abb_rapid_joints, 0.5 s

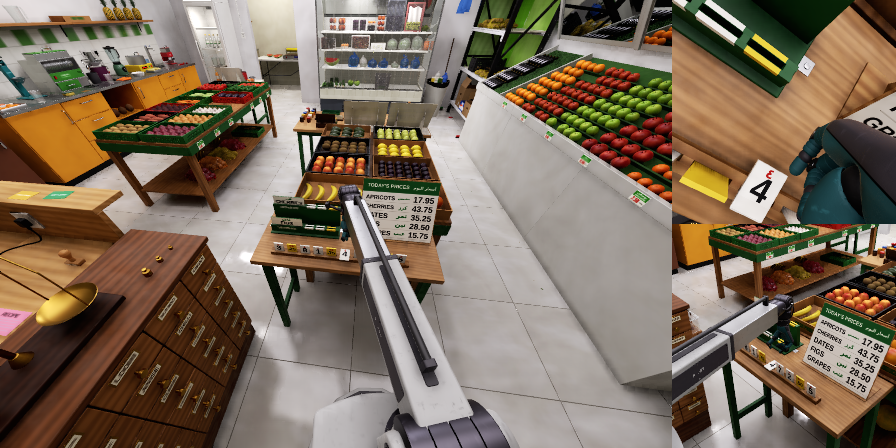R joints -10 87 259 -2 -95 25, 719 142 91, -68 10 -72, 69 -24 -68, 27, tips 16 16 107, 16 80 107, 7 36 87, -8 31 78, -18 32 70. Torso joints 653. Base. Camera 37 173 838, 73 1 -68, 2 -100 0
MoveAbsJ [-10.4,87.0,259.2,-2.2,-95.0,24.7], vmax, fine, tool0;
g_MoveTo 27.1;
Set_thumb [16.2,16.1,106.9];
Set_index [15.8,80.4,107.1];
Set_middle [6.5,35.9,86.9];
Set_ring [-8.4,31.0,78.3];
Set_little [-17.9,32.4,69.9];
Set_torso [652.5];
Set_base [0.0,0.0,0.0];

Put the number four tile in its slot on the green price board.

MoveAbsJ [-8.7,86.9,258.7,5.3,-92.6,3.9], vmax, fine, tool0;
g_MoveTo 26.8;
Set_thumb [16.1,15.9,106.9];
Set_middle [5.7,35.8,87.0];
Set_ring [-8.4,30.8,77.7];
Set_little [-17.7,32.7,70.6];
Set_base [-0.1,0.0,0.0];
